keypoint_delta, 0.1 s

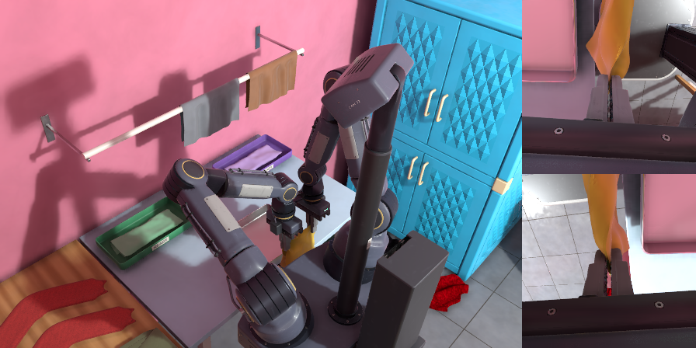R 183 1209 1163, 7 99 -8, -67 10 74, 4. L 95 1208 1085, 8 99 -9, 66 -12 -74, 2. Base. Camera 1351, 1 65 76, 100 -2 0

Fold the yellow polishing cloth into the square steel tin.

R490506510500500502506499496 L491507509498500504504499497 B500500500
